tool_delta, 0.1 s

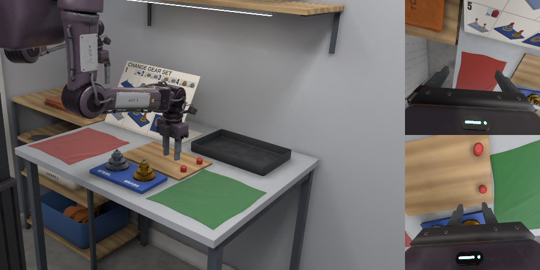R -78 601 1377, -1 100 0, 73 0 -68, 44. L -422 444 1767, 0 100 0, 88 0 -48, 110. Base. Camera 674, 2 36 93, 100 -5 0

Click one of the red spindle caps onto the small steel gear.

R525526510500501500500 L500500500500500500500 B500500500
